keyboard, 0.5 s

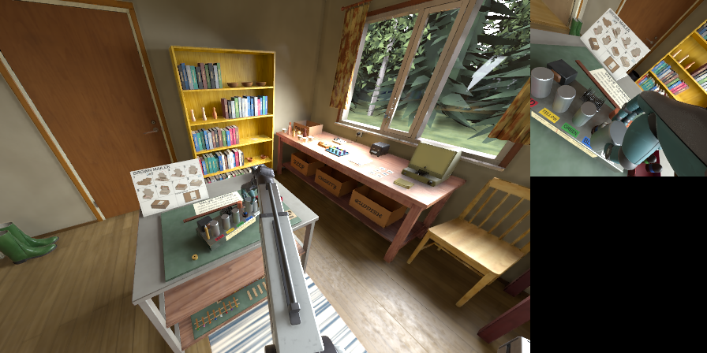R -92 595 755, 0 100 0, -70 0 72, 33, tips 15 20 122, 24 68 123, 6 68 123, -8 29 64, -17 31 56. Base. Camera 797, 0 51 86, 100 0 0

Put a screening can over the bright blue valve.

> a24 r17 w30 x15
